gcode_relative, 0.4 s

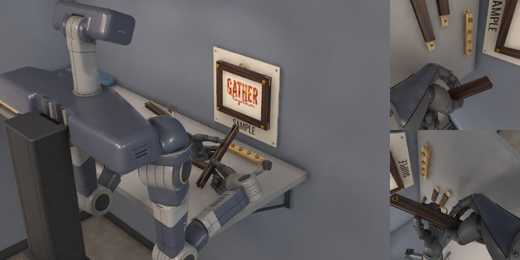R 491 38 1027, 10 97 23, 40 17 -90, 26, tips 15 24 125, 24 65 126, 6 66 126, -10 41 66, -22 39 59. L 557 70 1063, 55 -83 8, -38 -17 91, 23, tips 15 -26 124, 24 -63 126, 6 -64 125, -10 -43 56, -22 -42 51. Base. Camera -607 -1062 1964, 60 65 -46, 73 -69 -3

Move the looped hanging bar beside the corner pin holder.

T1 G91 G1 X0.0 Y0.0 Z0.0 A0.0 B0.0 C0.0 S8.1
T1 M100 (thumb) 1.9 17.1 -4.8
T1 M100 (index) -0.7 -4.7 -1.5
T1 M100 (middle) -1.0 -6.3 -2.9
T1 M100 (ring) 0.0 0.0 -3.7
T1 M100 (little) 0.5 0.5 -3.3
T2 G91 G1 X0.0 Y0.0 Z0.0 A0.0 B0.0 C0.0 S26.3
T2 M100 (thumb) -2.1 20.4 5.0
T2 M100 (index) 0.9 -12.4 3.1
T2 M100 (middle) 0.5 -10.1 3.2
